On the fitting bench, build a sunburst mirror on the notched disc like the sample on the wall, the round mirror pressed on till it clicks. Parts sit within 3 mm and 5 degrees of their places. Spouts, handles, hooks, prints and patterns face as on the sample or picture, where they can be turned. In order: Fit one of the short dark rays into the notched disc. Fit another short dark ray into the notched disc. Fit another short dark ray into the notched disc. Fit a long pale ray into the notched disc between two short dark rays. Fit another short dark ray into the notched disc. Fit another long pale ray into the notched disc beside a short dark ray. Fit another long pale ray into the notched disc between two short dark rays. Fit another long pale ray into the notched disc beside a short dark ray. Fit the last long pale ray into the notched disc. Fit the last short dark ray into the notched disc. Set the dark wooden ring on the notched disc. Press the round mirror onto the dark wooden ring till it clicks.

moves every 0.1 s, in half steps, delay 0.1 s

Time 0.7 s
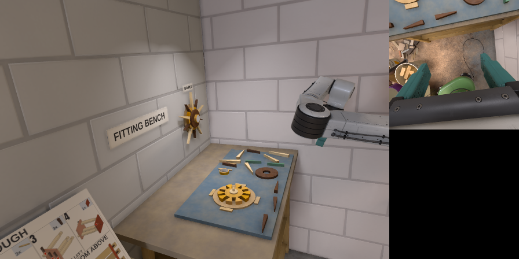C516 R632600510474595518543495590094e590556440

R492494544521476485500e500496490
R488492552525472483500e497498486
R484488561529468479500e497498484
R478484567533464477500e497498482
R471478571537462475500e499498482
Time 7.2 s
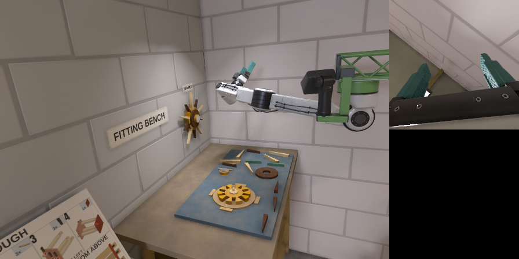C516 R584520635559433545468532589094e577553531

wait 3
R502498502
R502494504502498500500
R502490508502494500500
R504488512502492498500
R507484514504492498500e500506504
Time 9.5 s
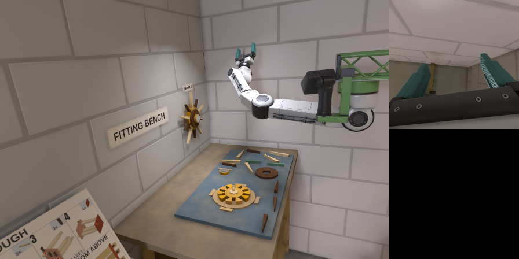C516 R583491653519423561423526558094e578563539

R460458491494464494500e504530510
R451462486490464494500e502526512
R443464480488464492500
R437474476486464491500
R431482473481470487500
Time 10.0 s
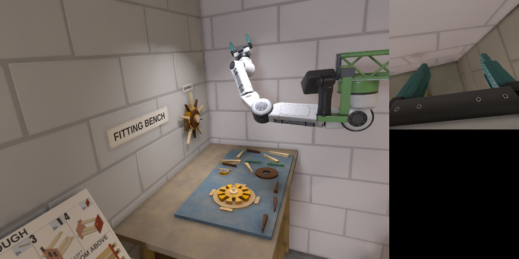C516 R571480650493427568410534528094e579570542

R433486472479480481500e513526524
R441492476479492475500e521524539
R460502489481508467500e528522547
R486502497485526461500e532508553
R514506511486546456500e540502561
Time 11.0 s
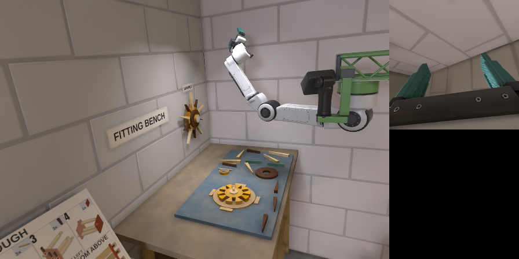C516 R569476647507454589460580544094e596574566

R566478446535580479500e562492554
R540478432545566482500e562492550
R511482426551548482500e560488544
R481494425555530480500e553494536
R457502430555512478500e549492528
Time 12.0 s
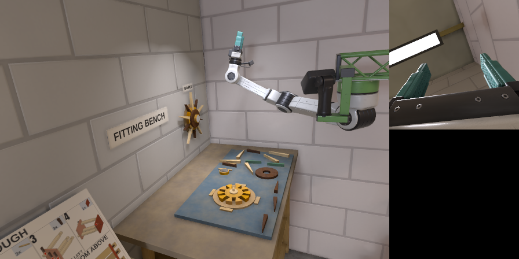C516 R568477617523403508522513597094e624571586

R433572486524474457500e547496516
R440580494520474457500e541494515
R448588504516476455500e541498515
R456592510512478456500e542498512
R467598517506480456500e541498515
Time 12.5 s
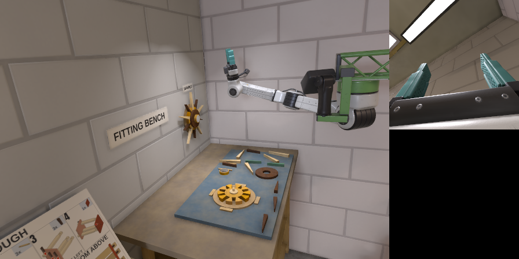C516 R551497614485402487498487599094e635569591

R475598521502480458500e540492511
R483600527501482460500
R489598528499486462500
R495596528497488462500
R503592530495488464500e534492505
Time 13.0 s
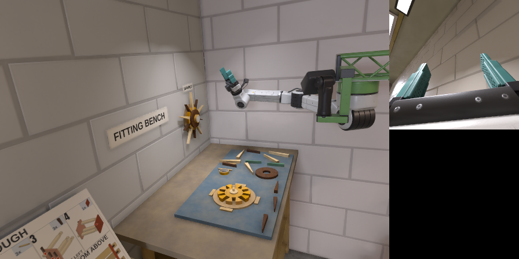C516 R545524620453415479476490596094e646570593

R509588530493490466500
R513582528493492470500
R515576527493492472500
R515568525493494474500
R517560521491496478500
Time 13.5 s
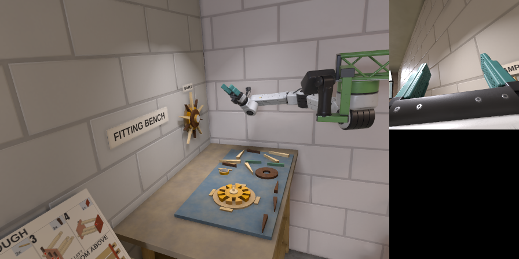C516 R547547628431431478466505594094e654570594

R517554519491496480500e516492501
R517546517493496482500
R515536513495498486500
R512528510496500490500
R508520508496500492500
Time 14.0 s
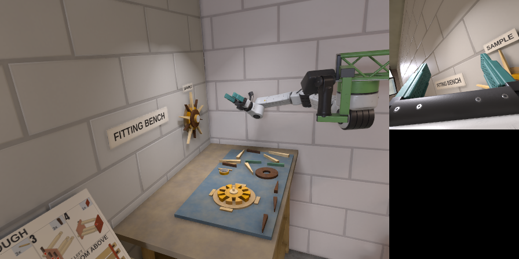C516 R551561633421442480465517592094e659569595

R506510504
R502504502
hold
hold
hold
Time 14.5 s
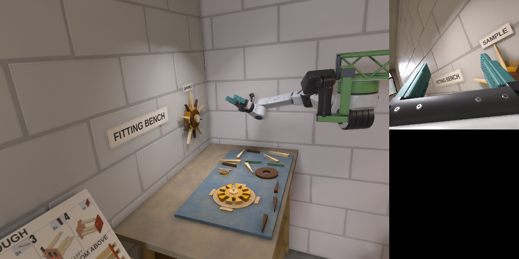C516 R553564634419444481465520592094e660569595

hold
R500498502
R498496506500506500500
R494494510500512498500
R493490516500516498500
R491490522500520498500
R489490526500524496500
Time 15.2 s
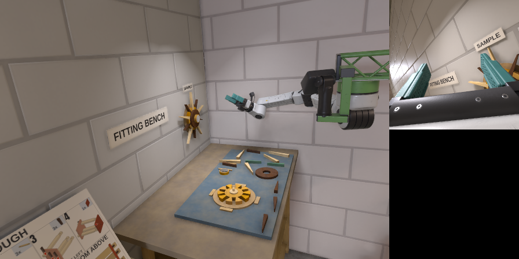C516 R552563636417445487472520594094e661568595

R487490531500528492500
R487494532500530488500
R489498532499532486500
R489500532499534482500
R491506528499534476500
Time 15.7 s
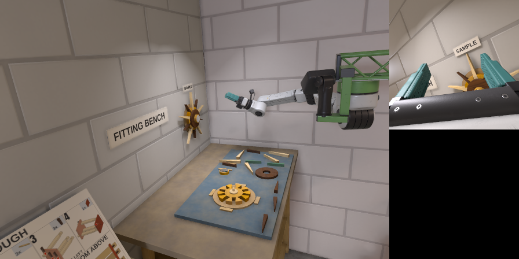C516 R548561645412453512502521598094e665565595

R493514524499532472500e530490497
R497524518499528466500e530490497
R501536514497526462500e528492497
R511560518492522458500e530502497
R523590525482520457500e532514497
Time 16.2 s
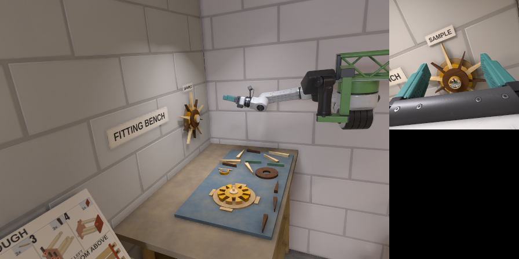C516 R547568651409481537534517592094e672562594

R535608529476520457500e526524499
R539614523478516457500e524530499
R543612516480514455500e520536499
R544604510480512455500e516536501
R550600506480512457500e516532499
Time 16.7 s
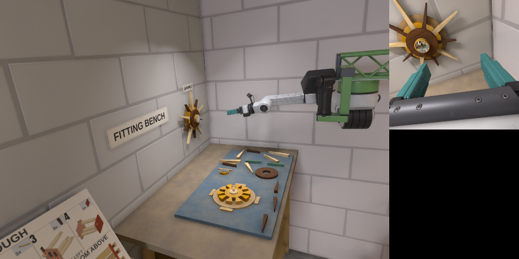C516 R556596657417525550554515583094e679569593

R554598496480508459500
R556586490480506459500
R560580486481504461500
R559574482481502463500
R559566478483502467500
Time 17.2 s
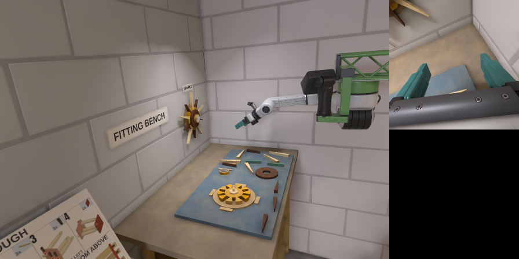C516 R571621655436561547563507577094e682571593

R555554476483500469500
R553548476483500473500
R547540476485498475500
R543534476487498478500
R535526479487500482500
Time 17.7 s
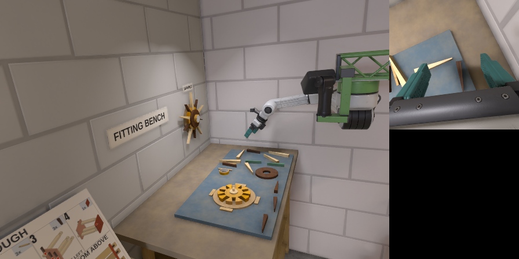C516 R585634649455582536564501577094e684569592

R529520483489500486500
R522512487494498488500
R516508491496498492500
R508504496
hold
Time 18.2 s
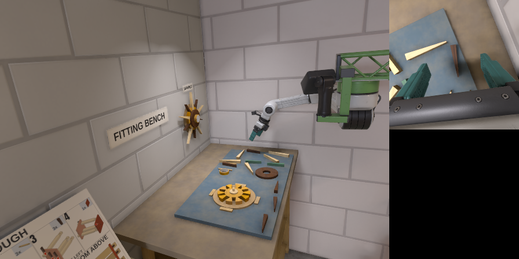C516 R591638645464588530564500577094e685567592

hold
hold
R492514502500500500460
R486532507500500500460
R488554504500500500460
R494568502
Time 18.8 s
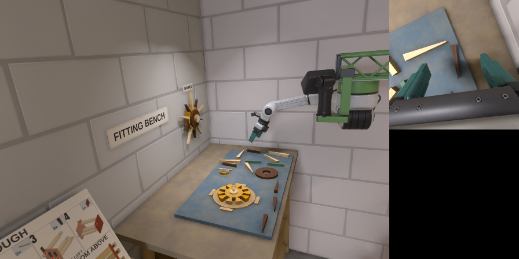C516 R590642646464588530563500577094e683570593

R498564500
R500548500
R500524500
hold
R502500500500500500460
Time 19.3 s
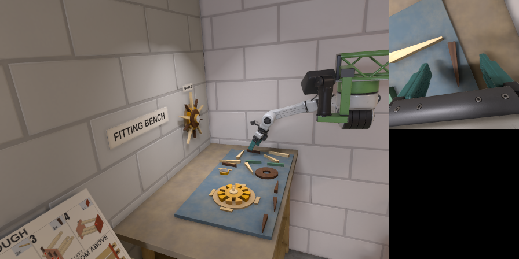C516 R589656646464588530564500577086e681578593

R500500498500500500460
R500500498500500500461
hold
hold
hold
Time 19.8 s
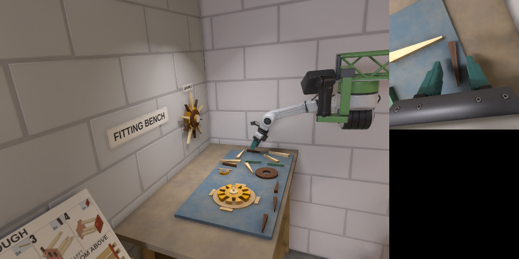C516 R589656646464588530564500577041e681578593

R500498500
hold
hold
hold
R500498500
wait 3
R500518500
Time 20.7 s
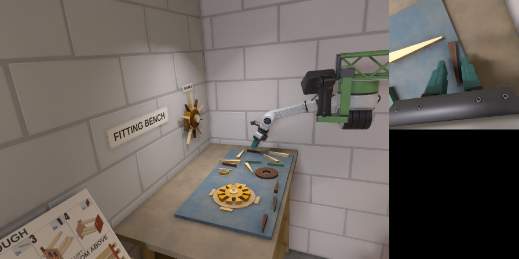C516 R589655646464588530564500577029e681578593

R500536500
R500536500
R500524500
R502512500
hold
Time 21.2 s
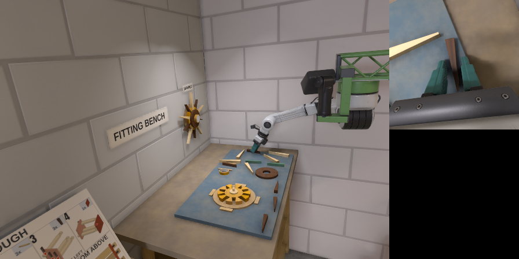C516 R589662646464588530563500577029e680582593

hold
hold
R500498500498500500471
hold
hold
hold
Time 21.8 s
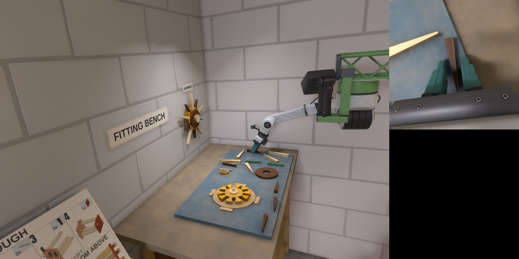C516 R590662646464588529564501577029e680582593

hold
hold
hold
hold
hold
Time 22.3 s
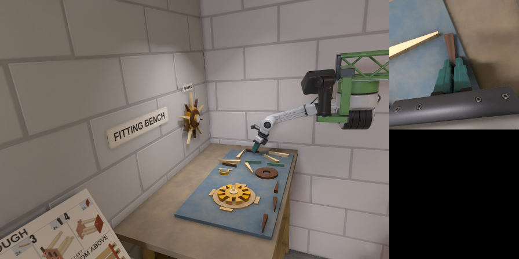C516 R590663646464588529563501577008e680582593

hold
R498468496500496500500
R495436486500490500500
R487422462500480500500
R476430435500468500500
R469444413500464500500
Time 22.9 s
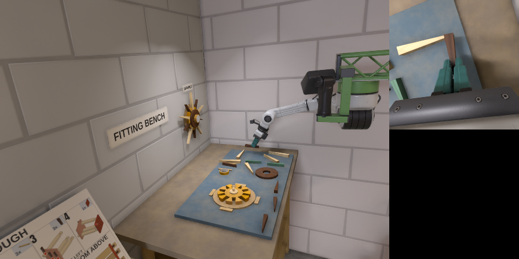C516 R587650640461588525555500584008e682576593

R466460399500462500500
R464476393498462500500
R464486391498462500500
R464492391498462500500
R464494391500462500500
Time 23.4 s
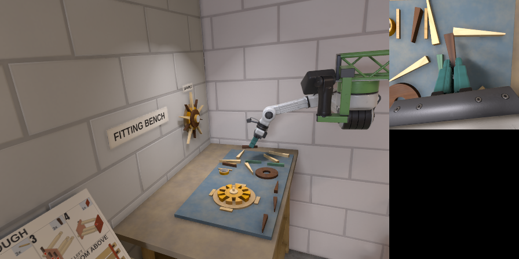C516 R578642613454588510523500597008e684571592

R464498391500462500500
R464500391498464500500
R466500391498464500500
R466498391498462500500
R466498391500462500500
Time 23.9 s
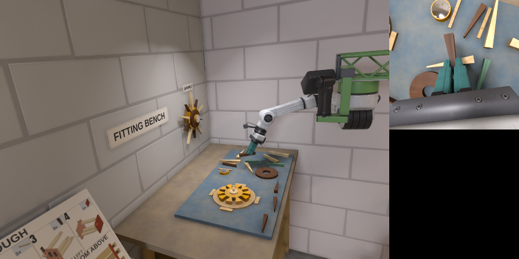C516 R569642584454588494489501599008e678571594

R466500391500464500500
R466502391498464500500
R468506391498462500500
R468510393500462500500
R470516395500462500500
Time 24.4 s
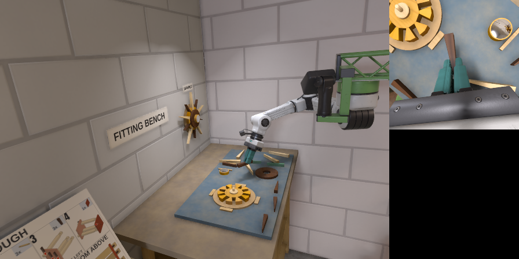C516 R560643555459588478455501589008e662574595

R470528401500464500500
R475540411498466500500
R484546439498474500500
R493546468500482500500
R498530488500490502500
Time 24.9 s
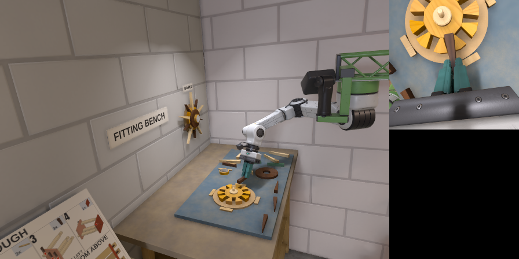C516 R554652533467588467431502573008e644581593

hold
hold
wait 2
R500502500500498500500
R500504498502498500500
hold
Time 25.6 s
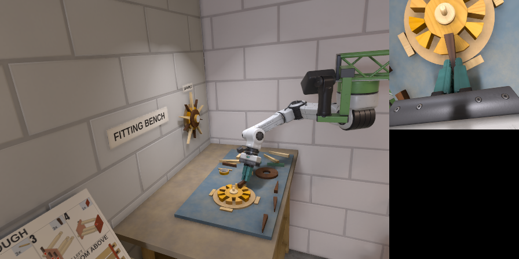C516 R554655532467588466429501570008e643585592

hold
R500504502
R500508500
R502510500
R502512500
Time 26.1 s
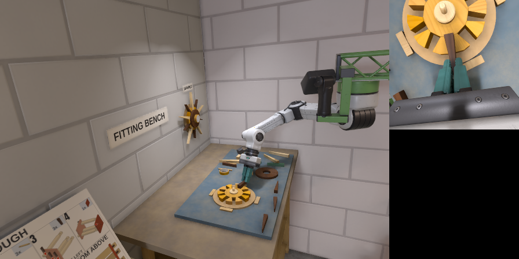C516 R553656532468588466429500570008e642585592

R500512500
R498510500
R500510500
R500510500
R500506500
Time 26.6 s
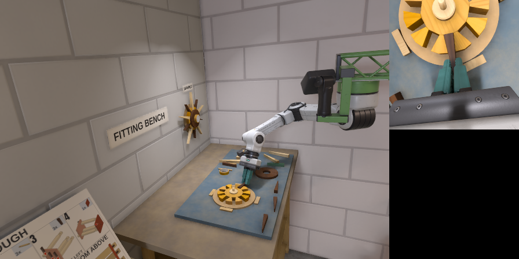C516 R554659532468588466429500570008e642587591

hold
R502500500
hold
hold
R500500500500500500521
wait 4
